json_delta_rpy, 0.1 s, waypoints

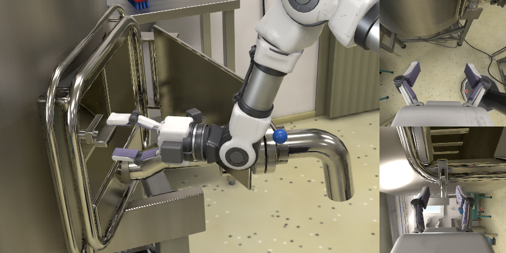R 740 -303 1122, 96 29 -1, -1 0 -100, 60. L 544 268 1192, 54 -55 -64, -75 -66 -5, 96. Camera 161 429 1687, 44 -74 -51, -88 -48 -5

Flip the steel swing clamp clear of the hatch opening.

{"right": {"position": {"x": 14.1, "y": 0.4, "z": -1.2}, "grip": 0.38}, "left": {"position": {"x": 0.5, "y": 0.0, "z": -0.2}}}
